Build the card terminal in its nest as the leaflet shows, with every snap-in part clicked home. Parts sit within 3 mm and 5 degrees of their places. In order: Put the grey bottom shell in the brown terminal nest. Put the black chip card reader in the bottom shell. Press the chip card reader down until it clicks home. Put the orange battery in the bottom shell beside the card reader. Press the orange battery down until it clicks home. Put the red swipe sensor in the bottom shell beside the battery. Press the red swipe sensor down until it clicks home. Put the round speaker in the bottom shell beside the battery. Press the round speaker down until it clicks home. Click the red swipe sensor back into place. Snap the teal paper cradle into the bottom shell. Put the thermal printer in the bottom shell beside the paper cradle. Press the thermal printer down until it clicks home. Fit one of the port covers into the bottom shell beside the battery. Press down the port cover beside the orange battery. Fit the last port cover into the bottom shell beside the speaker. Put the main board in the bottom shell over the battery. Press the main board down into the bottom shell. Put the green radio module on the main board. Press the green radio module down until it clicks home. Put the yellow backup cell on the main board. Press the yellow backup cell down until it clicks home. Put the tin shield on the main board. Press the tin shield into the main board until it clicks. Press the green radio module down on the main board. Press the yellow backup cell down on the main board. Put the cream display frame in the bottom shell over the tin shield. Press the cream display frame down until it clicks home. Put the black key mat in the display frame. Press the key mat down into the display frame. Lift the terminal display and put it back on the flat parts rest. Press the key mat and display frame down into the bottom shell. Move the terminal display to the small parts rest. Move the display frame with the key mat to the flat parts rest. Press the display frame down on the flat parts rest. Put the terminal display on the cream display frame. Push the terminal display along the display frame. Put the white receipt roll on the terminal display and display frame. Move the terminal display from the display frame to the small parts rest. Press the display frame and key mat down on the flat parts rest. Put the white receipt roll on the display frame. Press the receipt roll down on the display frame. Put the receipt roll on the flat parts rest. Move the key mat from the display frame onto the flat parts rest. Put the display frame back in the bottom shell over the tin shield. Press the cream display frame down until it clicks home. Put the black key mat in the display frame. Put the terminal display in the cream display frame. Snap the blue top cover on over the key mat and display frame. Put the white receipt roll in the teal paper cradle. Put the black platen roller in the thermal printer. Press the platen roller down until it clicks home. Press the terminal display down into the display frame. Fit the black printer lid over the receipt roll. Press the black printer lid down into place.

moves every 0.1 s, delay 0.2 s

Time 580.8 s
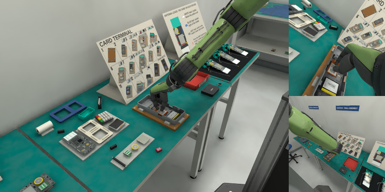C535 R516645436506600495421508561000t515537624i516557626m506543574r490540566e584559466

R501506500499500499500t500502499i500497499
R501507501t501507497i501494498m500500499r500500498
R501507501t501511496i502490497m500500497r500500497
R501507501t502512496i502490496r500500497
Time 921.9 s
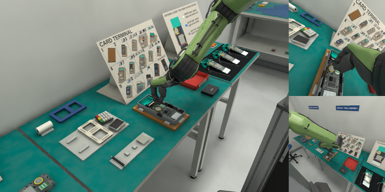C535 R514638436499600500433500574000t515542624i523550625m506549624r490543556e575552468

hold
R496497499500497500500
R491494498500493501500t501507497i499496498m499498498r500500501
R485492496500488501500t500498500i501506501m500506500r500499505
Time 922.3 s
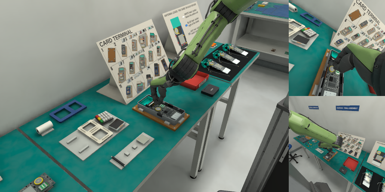C535 R514638436499600500433500574000t515542624i523550625m506549624r490543556e575552468

R481491494500485501500t500496501i500505500m500506501
R480490492500483501500t500487501i501514501m500514501r500497507
R482490491500483501500t500494501i500505500m500505501r500498506
R484489490500483501500t500489500i500510500m500510500
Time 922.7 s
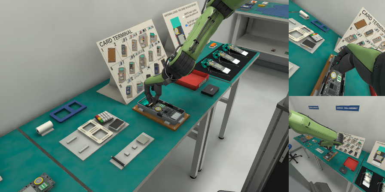C535 R508634434498600500421498561000t515539624i523555625m506555625r490542560e571548470

R485489489499483501500t500497500i500502499m500503500
R486489488500482501500t500490500i500510500m500510500
R488489488500483501500t500488500i500512500m500512500
R488490487500483501500
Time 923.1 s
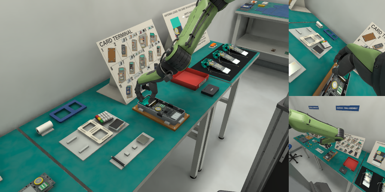C535 R502630430496600499408497540020t515529624i524564625m506565625r490540566e565542472

R489490487500483501500
R491490487501483500500
R492490486501483500500
R493491485500483500500
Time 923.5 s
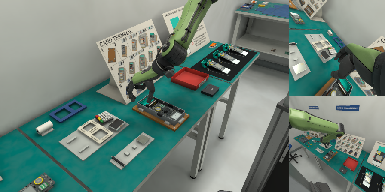C535 R498626425496600498401496516043t515518624i524576625m506576625r490540566e559535473

R494491485500483500500
R496491485501483500500
R496491484501483500500
R498491484500483500500
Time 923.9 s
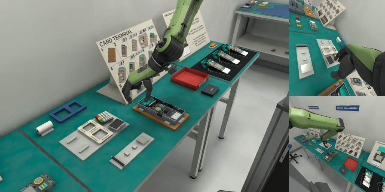C535 R496622419496600498400496491043t515518624i524576625m506576625r490540566e552528473

R499492484500483499500e485484496
R500492484501483499500
R501492483501483499500
R502492483501483499500
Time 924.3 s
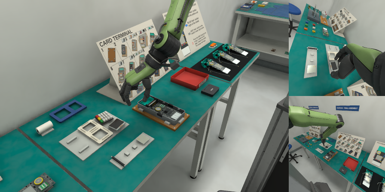C535 R496619413497600498406496467043t515518624i524576625m506576625r490540566e546522472

R504493483500483499500
R505493484500483499500
R505493484500482499500
R506494485500483499500
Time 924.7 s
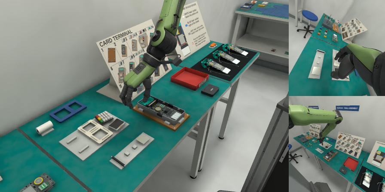C535 R497615407498600499417498445043t515518624i524576625m506576625r490540566e539515469

R508494485500484499500
R508495488500486499500
R506496491500490499500
R503498496500495500500
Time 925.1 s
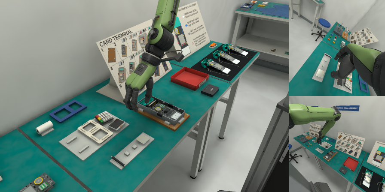C535 R500613401500600499432499426043t515518624i524576625m506576625r490540566e534510466

R501499499500498500500
hold
hold
hold
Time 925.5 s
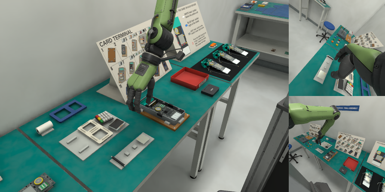C535 R501612400500600499438500422043t515518624i524576625m506576625r490540566e532508464

R500503500e500504500
R500510500e500510500
R500517500e500518500
R500524499e502523501
R500528499e505527503
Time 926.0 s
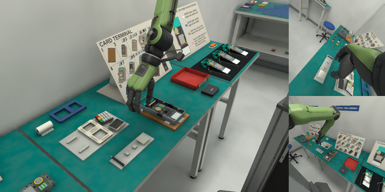C535 R501614400500600499438500422043t515518624i524576625m506576625r490540566e532510464

R500528499e504527503
R499527498e502525501
R499527497e501524501
R499527497e501524501
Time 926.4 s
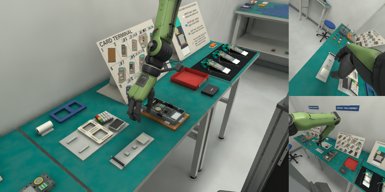C535 R502624401500600498438499422043t515518624i524576625m506576625r490540566e533520465

R499527497e501523500
R499526497e499522500
R499526497e500523500
R499526497e500523500
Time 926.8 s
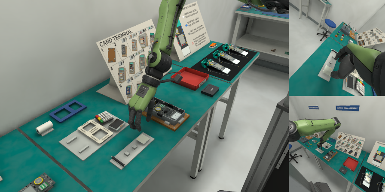C535 R502634400500600498438499422043t515518624i524576625m506576625r490540566e533530465

R499523498e497520498
R499517498e495515497
hold
hold
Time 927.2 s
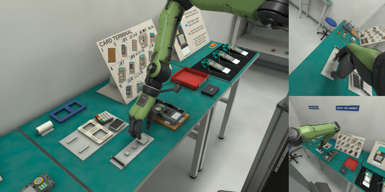C535 R502644400500600499438499422043t515518624i524576625m506576625r490540566e532540465

hold
hold
hold
hold
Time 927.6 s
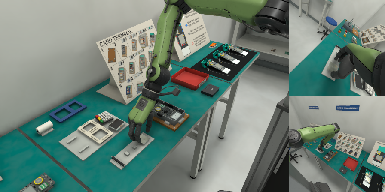C535 R502646400500600499438500422043t515518624i524576625m506576625r490540566e532541464

R501500499
hold
hold
hold
R500502499
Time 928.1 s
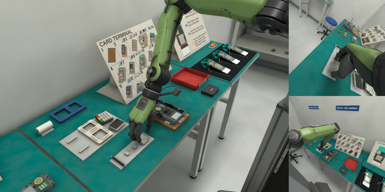C535 R502646400500600499438500422043t515518624i524576625m506576625r490540566e532542464

R500506499e500506500
R500510500e500510500
R500509500
R500504500
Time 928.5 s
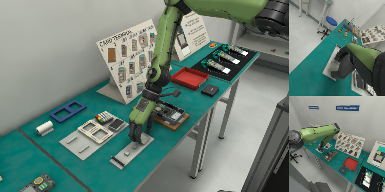C535 R502647400500600499438499422043t515518624i524576625m506576625r490540566e532543464

hold
hold
hold
R500501500
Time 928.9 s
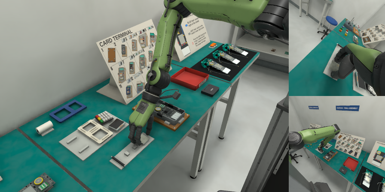C535 R502649400500600499438500422043t515518624i524576625m506576625r490540566e532545464

R500502500
R500503500
R500503500
R500504500
R500503500
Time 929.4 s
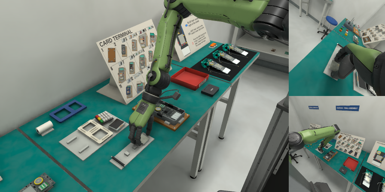C535 R502650400500600499438499422043t515518624i524576625m506576625r490540566e532546464

R500502500
R500500500
hold
hold
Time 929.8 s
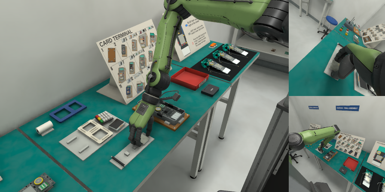C535 R502651399500600499438500422044t515517624i524576625m506576625r490540566e531546464

hold
hold
Rt500508500i500492500m500493500
Rt500502500i500499500m500499500
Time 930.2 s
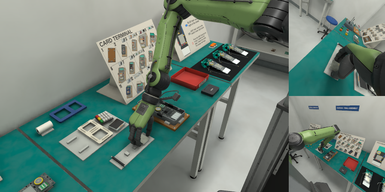C535 R502651400500600499438500422043t515517624i524576625m506576625r490540566e531546464

Rt500507499i500498499m500498499r500501499
Rt501509498i500497499m500497499r500500497
Rr500500497
Rr500500497
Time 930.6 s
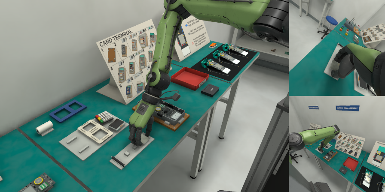C535 R502651400500600499438500422036t515522624i524572625m506573625r490540565e531546464

Rt500505500i499497500r500500497
Rr500500497
Rr500501497
Rt500506499i500496500m500497500
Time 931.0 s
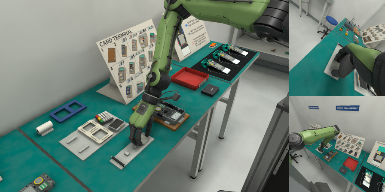C535 R502651400500600499438500422033t515523624i524571625m506572625r490540561e532546464

hold
Rr500501499
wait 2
R500498500
R500493500e501493501
R500487500e501488501
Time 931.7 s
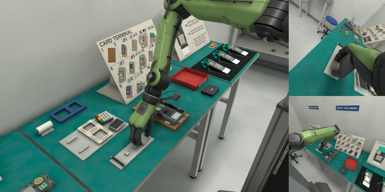C535 R502651399500600499438500422033t515523624i524571626m506572625r490542558e531546464

R501486501t501506499i500496499m500496499e501486501
R501491501t500504499
R500500500t500499501i500498500m500497501r500498509e500500500
Rt500498501i500500501m500500501r500498508
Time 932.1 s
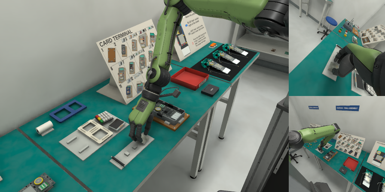C535 R502646400500600499438499422023t515529623i524567625m506569625r490542558e532542464

Rt500503500i500498500m500499500r500500503
R500499499t500506499i500496499m500497499r500500497
Rr500500497
Rr500500497
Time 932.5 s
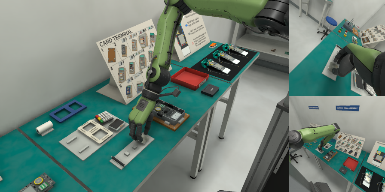C535 R502646400500600499438499422021t515530624i524566625m506567625r490540565e532542464

R500497500t500494502i500503501m500501501r500500504
R500491500i500503501e500491500
R500482500t500495501e500483500
R501475500e499476499
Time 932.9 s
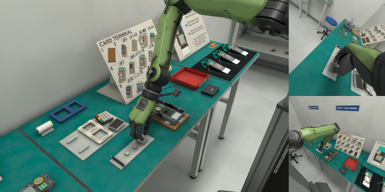C535 R502646399500600499438500422015t515533623i524563625m506564625r490540562e532542464

R501471500e497474498
R501472501e498475498
R501476502e501478501
R501483502e503484503
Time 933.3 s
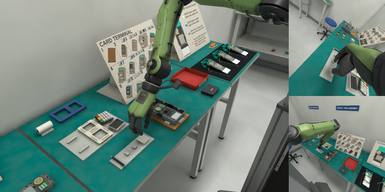C535 R502637399500600499438500422021t515528624i524565625m506565625r490540566e531533464

hold
hold
hold
hold
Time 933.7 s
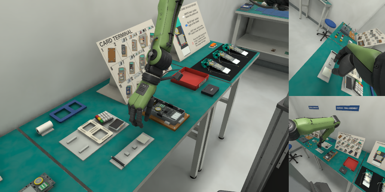C535 R502630400500600499438499422022t515528624i524565625m506565625r490540566e532526464

hold
Ri500501500
Rt500494501i500508502m500495497
Rt500483502i498522502m499483482
Rt500469501i494531500m499480466
